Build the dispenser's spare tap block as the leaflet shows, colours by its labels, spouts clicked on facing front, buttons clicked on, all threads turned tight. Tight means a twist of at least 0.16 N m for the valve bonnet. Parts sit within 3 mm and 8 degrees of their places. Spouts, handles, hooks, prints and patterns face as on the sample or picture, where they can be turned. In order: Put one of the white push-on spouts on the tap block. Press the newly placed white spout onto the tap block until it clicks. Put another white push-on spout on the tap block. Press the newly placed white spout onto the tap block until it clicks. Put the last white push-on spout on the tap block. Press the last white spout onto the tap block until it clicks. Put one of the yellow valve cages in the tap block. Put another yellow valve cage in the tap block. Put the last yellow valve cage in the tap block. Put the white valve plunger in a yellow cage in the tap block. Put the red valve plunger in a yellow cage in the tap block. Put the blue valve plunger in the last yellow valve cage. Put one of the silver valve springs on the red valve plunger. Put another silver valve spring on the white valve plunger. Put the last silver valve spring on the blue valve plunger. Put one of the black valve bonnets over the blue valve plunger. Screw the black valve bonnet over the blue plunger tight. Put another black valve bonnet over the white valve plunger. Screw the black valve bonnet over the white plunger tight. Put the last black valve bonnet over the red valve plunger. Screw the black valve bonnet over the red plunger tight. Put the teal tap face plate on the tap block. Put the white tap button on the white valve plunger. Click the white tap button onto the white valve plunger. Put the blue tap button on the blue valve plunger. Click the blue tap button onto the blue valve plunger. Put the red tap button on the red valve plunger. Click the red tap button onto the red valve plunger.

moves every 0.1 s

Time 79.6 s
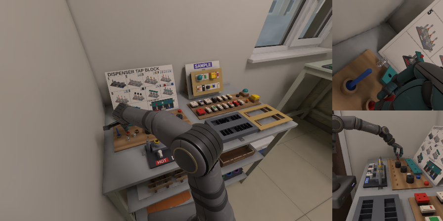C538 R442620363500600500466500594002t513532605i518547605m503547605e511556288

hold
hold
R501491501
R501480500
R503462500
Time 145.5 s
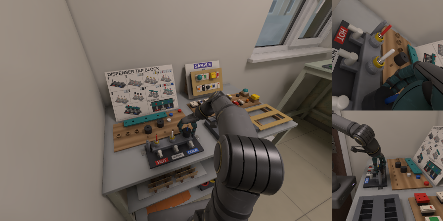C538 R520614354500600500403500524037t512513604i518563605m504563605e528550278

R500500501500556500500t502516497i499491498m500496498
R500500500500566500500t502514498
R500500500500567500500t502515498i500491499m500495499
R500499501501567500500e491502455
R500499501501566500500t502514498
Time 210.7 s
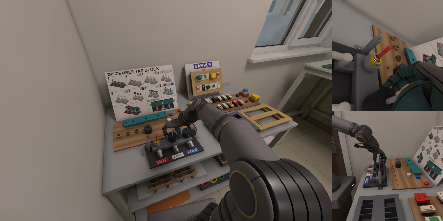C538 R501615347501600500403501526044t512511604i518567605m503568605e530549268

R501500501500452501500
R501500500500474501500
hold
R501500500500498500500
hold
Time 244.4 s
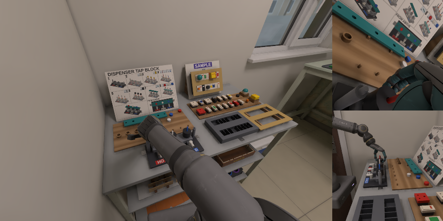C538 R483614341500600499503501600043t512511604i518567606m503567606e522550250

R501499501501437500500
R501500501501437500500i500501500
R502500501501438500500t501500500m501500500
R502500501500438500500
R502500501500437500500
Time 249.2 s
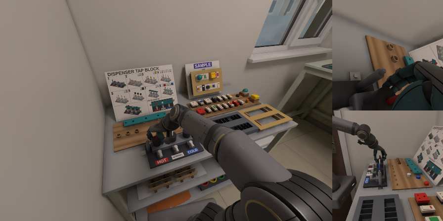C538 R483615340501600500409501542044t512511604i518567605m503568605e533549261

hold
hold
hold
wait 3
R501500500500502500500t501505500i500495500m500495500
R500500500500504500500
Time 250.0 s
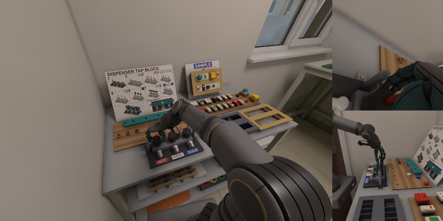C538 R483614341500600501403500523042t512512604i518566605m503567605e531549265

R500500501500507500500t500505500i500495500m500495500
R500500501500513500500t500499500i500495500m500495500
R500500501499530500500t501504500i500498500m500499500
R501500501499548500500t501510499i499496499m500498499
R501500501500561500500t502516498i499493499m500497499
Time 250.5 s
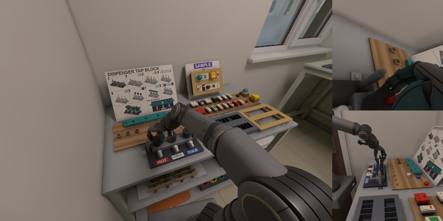C538 R483615341501600499414501551037t512514604i518563605m503563606e534549259

R500500501501565500500m500495499
R499499501501565500500i499490498m501493498
R500500502501564501500
R500500502501565501500
R500500501501567501500
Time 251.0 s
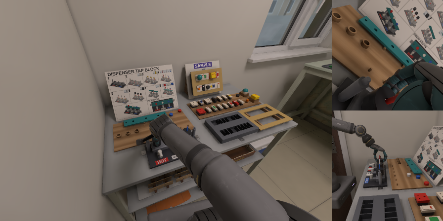C538 R483615341500600500488500599035t513515605i518563605m504563605e526550249

R500500501500570500500
R500500501500571500500
R501499501501557500500
R501499501501535500500
hold
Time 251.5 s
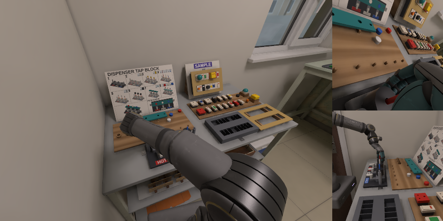C538 R483615341500600500568499573035t513515605i518563605m504563605e521549266

hold
hold
Rm500494499
R500499500500502500500t500506499i500496499m500497499
R500499500500500500500t500499500i500501500m500500499
R500500500500484500500m500501500
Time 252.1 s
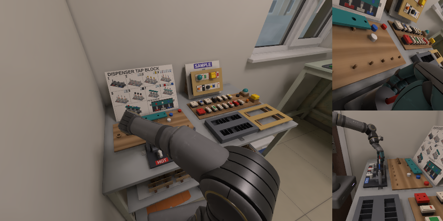C538 R483615341500600500572499570037t512514604i518564605m503564605e521549268

R500500499499463500500t500498500i500501500m500501500
R500500499500446500500t500498500i500502500m500502500
R501499499500439500500t500497500i500503500m500503500
R500498500501438501500m500503500
R501498500500438501500
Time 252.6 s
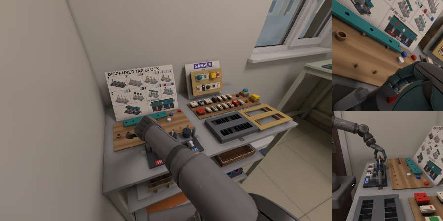C538 R483615341500600499512501599044t512511605i518567605m503568605e522550250

R501499501500437500500m501500500
R502500501500437500500m500499500
R502500502501437500500
R502500502501438500500
R502500501501437500500
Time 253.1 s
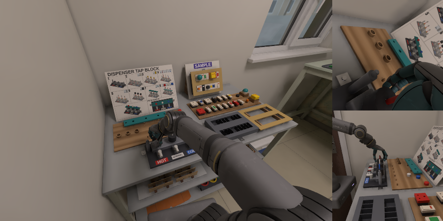C538 R483615341500600499430501571044t512511605i518567605m503568605e534549255

R501500501501440500500
R501499501501457501500
hold
R501500501500492500500
R501500501
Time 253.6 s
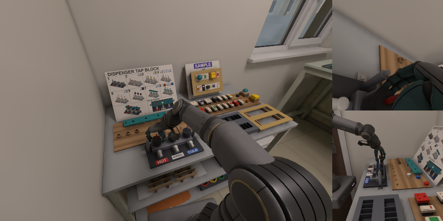C538 R483614341500600501403500523044t512511605i518567605m503567605e531549265

hold
hold
R500500500500502500500t500505500i500495500m500495500
R500500500500505500500
R500500500500508500500t500505500i500495500m500495500
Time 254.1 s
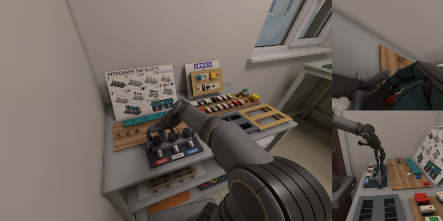C538 R483615341500600500403500525038t512513605i518564605m503564605e531549265

R500500501500513500500t500499500i500495500m500495500
R500500501500530500500t501505499i500497499m500498499
R501500501500548500500t502516497i499491498m500496498
R501499501500561500500t503526494i499486497m500493498
R500499501501565501500t503526493i499484496m500491497
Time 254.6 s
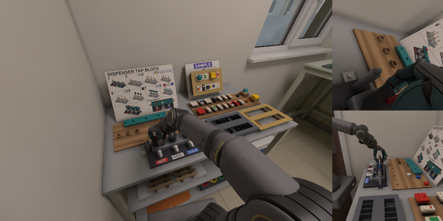C538 R483615341501600499431501572035t512516604i518562605m503563605e535549256

R500499501501565501500t503525493i499482495m500489497
R500499501501564501500
R500499502500565500500
R500500502500568500500m501489497
R501500501500570500500
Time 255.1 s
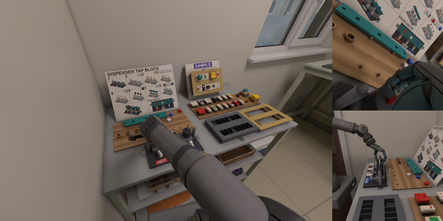C538 R483615341501600499518501598034t512516604i518562605m503563605e524550250

R501500501501571500500
R501499501501557500500
R501499501501535500500
hold
R501499500500504500500
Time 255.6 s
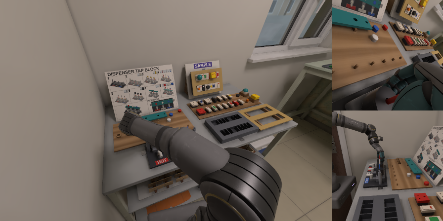C538 R483615341500600501571499571034t512516604i518562605m503563605e521549267

hold
hold
R500499500500502500500t501518496i500488497m500492498
R500499500500501500500t500505499i500496499m500498499
R500499500500484500500t500499500i500501500m500501500
R500500499499463500500t500499500i499501500m500501500
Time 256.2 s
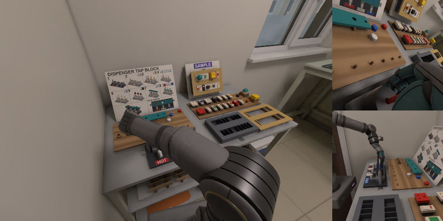C538 R483615341500600500569500572037t512514604i518563605m503564605e521549267

R500499499499446500500t500498500i500502500m500502500
R501499499500439500500t500498500i500502500m500502500
R500498500501437500500t500496500i500503500m500504500
R501499500501437500500t500497500
R501499501501437500500i500501500m500501500
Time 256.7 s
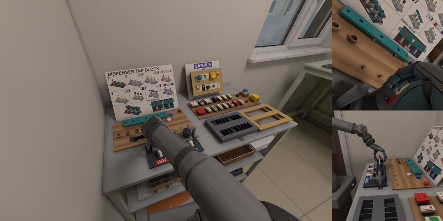C538 R482615341500600500494500600045t512511604i518568605m503569605e525550249

R502500501500438500500
R502500501500438500500
R502500501500438500500t500501500
R502500502500437500500
R501499502501440500500
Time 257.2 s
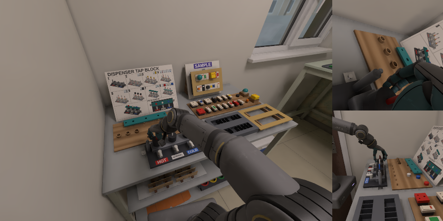C538 R483615340501600499418501558045t512511604i518568605m503568605e535549258

R501499502501457501500
R500499501501476501500
hold
hold
hold
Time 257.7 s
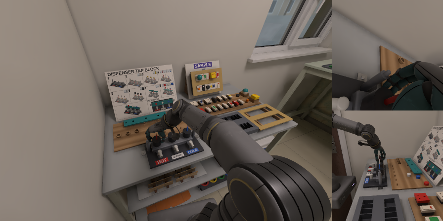C538 R483615341500600500403500523044t512511604i518568605m503568605e531549265

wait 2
R501500501500502500500t500505500i500495500m501495500
R501500501500504500500
R501500501500508500500t501500500i500495500m500495500
R500500501500511500500t500499500i500495500m500495500
R500500501500518500500t500504500i500498500m500499500
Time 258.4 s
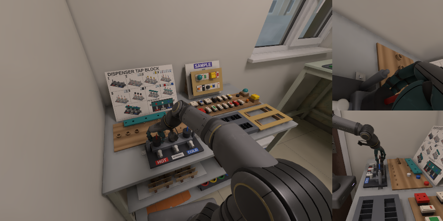C538 R483615341500600501405500531038t512512604i518562605m504563606e532549264

R501500501500524500500t501515498i499493499m500497499
R501500500500528500500t502525495i499487497m500494498
R500500501500529500500t503527493i499484496m500492497
R500500501500530500500t502526492i499482495m500489497
R500500501500530500500
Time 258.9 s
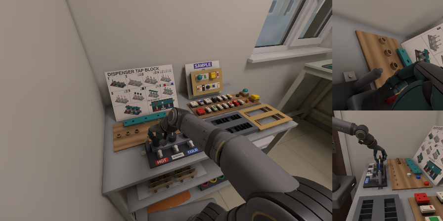C538 R483615341500600500425500566034t512515604i518562605m503563605e535549257

R500500501500530500500
R500500501500530500500t504526493
R501500502500531501500
R501500502500531501500
R501500502500531501500
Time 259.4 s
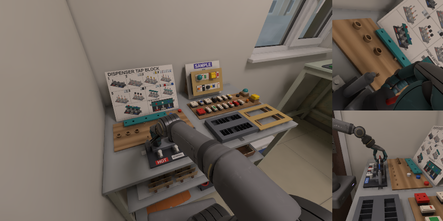C538 R483615341500600500459500591034t508515604i519561605m503563605e532550251

R501500502500530500500t508527493
R502500501500525500500
R502500501500519500500t511527493
R501500501500498500500
hold
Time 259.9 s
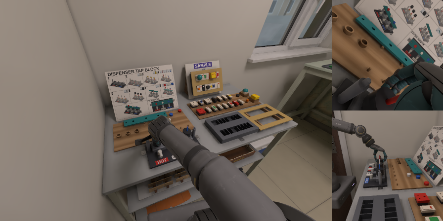C538 R483615341501600501480499598034t507515604i519561605m503562605e527550249

Rt514527492
hold
hold
R500500500500499500500t510522495i498486497m500493498
R500500500500497500500t504509499i499495499m500497499
R500499500t500499500i500501500m500501500
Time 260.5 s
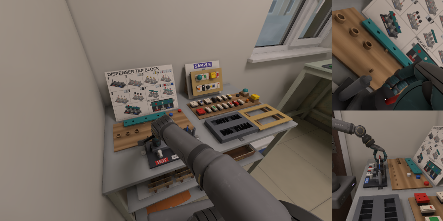C538 R483615341501600501474499597035t509515604i518562605m503562605e528550249

R500496501t500499500
R500489501t500498500i500501500m500501500
R500479501t501498500i500501500m500502500
R500463500t501495500i500505500m500505500
R500449502t503491500i500510500m501510500
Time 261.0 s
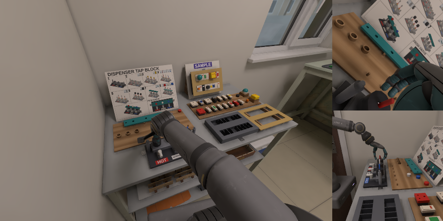C538 R482609341501600501473499596042t509511604i519565605m503566605e529550248

R497443509t503488500i499514500m501514500
R494448519
R488474533499499500500t502495500
R484502546499498500500i500502500
R481524554500497500500
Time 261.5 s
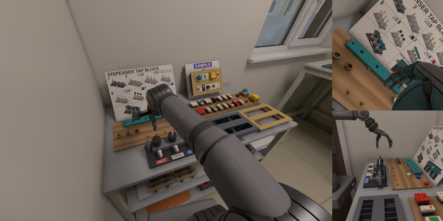C538 R479593350501600500472500596067t512499604i518579605m504579605e527549257

R479532558
R479534557501498501500
R478535557500497501500
R478535557
R478534557500497501500
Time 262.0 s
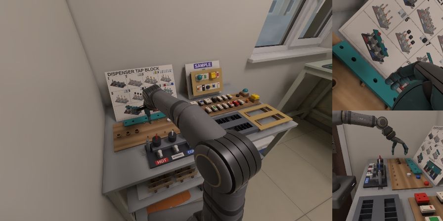C538 R470606373501600499468501595068t513499604i518580606m504580605e520551282

R480533553501498501500
R483531547501498501500
R488527534
R492523521501499500500
R496515509
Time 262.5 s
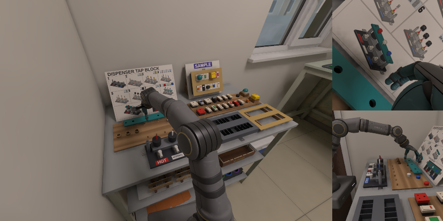C538 R464619391500600499466501594068t513499604i518580606m504580605e514561300

R499508503
hold
hold
hold
hold
R501504501t500506500i500496500m500495500
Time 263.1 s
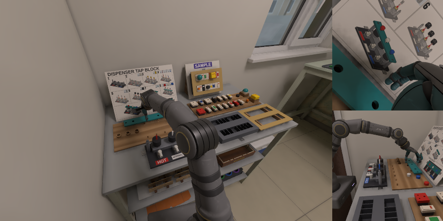C538 R463621392500600500466500594067t513499604i518579606m504579605e514562301

R501509501
R501513501t500506500i500496500m500495500
R500514500t500505500i500496500m500495500
Rt500505500i500496500m500495500
R500505500t500505500i500496500m500495500
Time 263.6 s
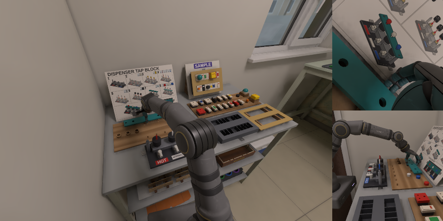C538 R463625392500600500466500594051t513508604i518572605m504571605e513562301

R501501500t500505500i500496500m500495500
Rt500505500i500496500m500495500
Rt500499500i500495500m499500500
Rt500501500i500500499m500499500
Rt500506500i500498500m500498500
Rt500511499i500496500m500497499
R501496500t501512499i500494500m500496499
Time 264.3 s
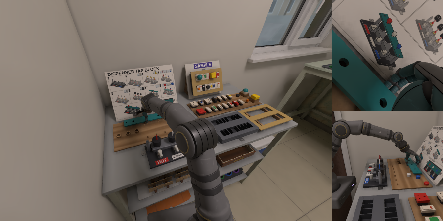C538 R463626392500600500466500594046t513510604i518569605m503569605e513562302

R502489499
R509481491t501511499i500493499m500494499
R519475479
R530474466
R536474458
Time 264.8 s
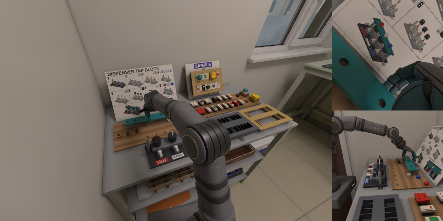C538 R469618384500600500466500594045t513510604i518568605m503569605e517557295

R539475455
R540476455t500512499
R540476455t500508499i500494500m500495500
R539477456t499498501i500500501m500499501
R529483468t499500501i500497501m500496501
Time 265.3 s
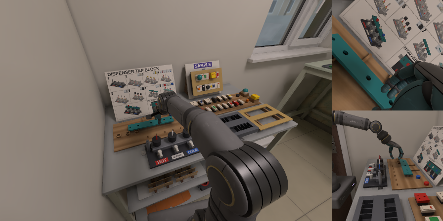C538 R486608366500600501466499594027t513522604i518561605m503562605e524549272

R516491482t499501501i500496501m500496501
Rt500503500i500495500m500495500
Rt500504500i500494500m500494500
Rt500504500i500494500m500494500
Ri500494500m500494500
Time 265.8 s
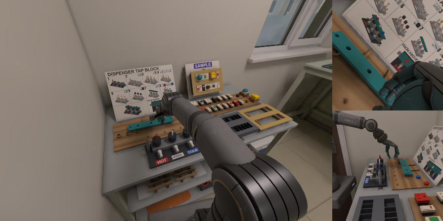C538 R488606363500600500466500594015t513526604i518553606m503553606e525549266

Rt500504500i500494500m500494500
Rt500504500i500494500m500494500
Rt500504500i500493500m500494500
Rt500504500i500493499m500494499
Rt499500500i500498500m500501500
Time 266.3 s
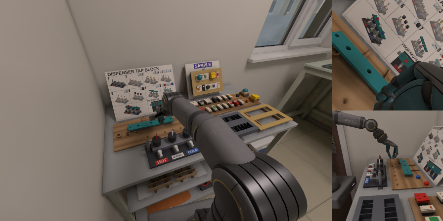C538 R488606363500600500466500594000t513531605i518543606m503544605e525549266

R498502504t500493500i500511500m500510500
R494505508499501500500t500487500i500517500m500516500
R490509513498501499500t500483500i500520499m500518500
R487511516498502499500t500482500i500519499m500518500
R485512517498501499500t500482500i500519500m500518500
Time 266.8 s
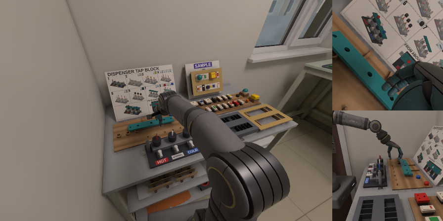C538 R485609367501600498467502594044t513511605i518568605m503568606e524549271

R485513518498502499500t500485500i500515500m500514500
R485513518497502499500
R486513518497502498500
R485513518
R485513518498501499500
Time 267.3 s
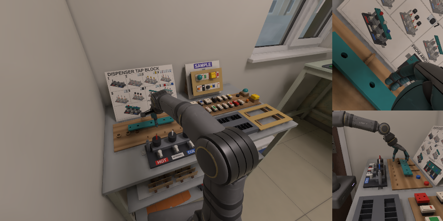C538 R478615374503600494470506595068t513499605i518579605m503579606e522551283

R485513518498502499500
R486512518497502499500
R487511516498502499500
R488510515498501499500
R492507510
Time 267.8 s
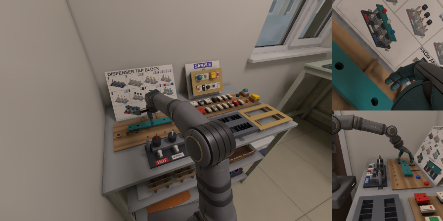C538 R472620381505599491472510595068t513499605i518579605m503579606e518556293

hold
hold
hold
R501505500t500503500i500496500m500496500
R501509499t500504500i500495500
R502514499501501500500i500495500m500495500
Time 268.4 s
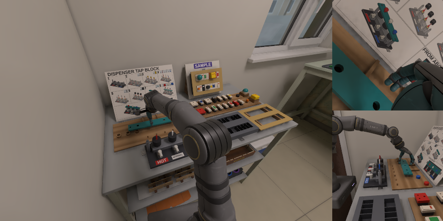C538 R472621382505599490472511595062t513501605i518576605m503576606e517557295

R501514499t500503500i500495500m500495500
R501510499t500503500i500495500m500495500
Rt500503500i500495500m500495500
Rt500503500i500495500m500495500
Rt500503500i500495500m500495500
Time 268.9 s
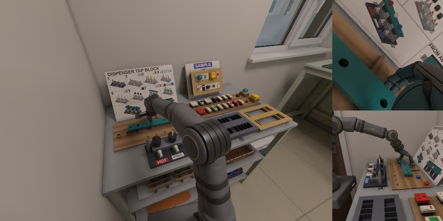C538 R472625381505600491473510596051t513506605i518569605m503569606e517557294

Rt500503500i500495500m500494500
Rt500499500i500495500m500497500
Rt500503500i500498500m500499499
Rt500510500i500497500m500498499
Rt501515499i500495499m500497499
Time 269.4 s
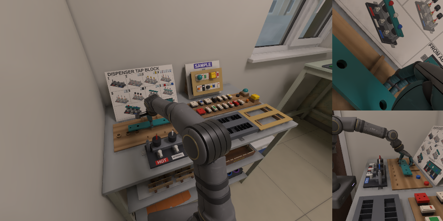C538 R472625381505600491473510596046t513507605i518566606m503566605e517557294

Rt501513499i499494499
R501498501t501515499i499491499m500495499
R501496501
R501492500t501517498i500488498m500492499
R501486499
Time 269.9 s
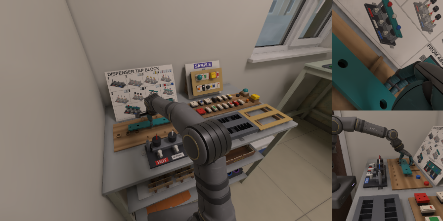C538 R472624381505600491473510596045t513508605i518565606m503566606e517557294

R506478494
R513469486
R523466475501499501500
R531467465502499502500
R536472459503498502500
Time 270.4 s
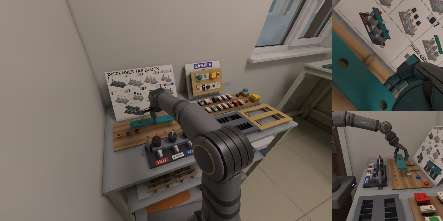C538 R479612373503600493472508596045t513508605i518565605m503565606e521552284

R539474457504498502500
R540476456504498502500
R540476456503498502500
R537478458503498502500
R533482463502498502500t500518498
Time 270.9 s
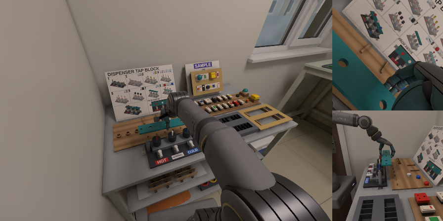C538 R495602355501600499469501595045t513508605i518565605m503565606e526549258

R526491471
R517503482
R509509491
hold
hold
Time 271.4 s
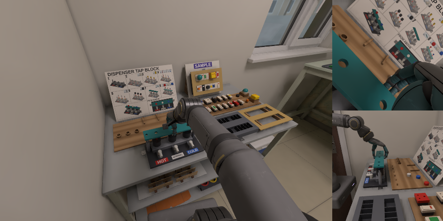C538 R501603348500600500468500595045t513508605i518565605m503565606e528550248

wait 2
R500502501500499498500
R500504500501498497500
R500507500501498497500
R500509500
R500510501
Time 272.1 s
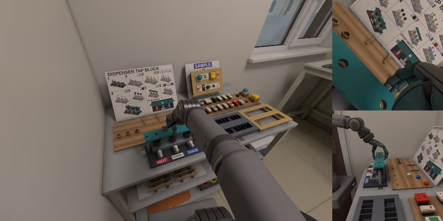C538 R501605348503600501466500594045t513508605i518565605m503565606e528550248

R500509501
R501506501
hold
hold
hold
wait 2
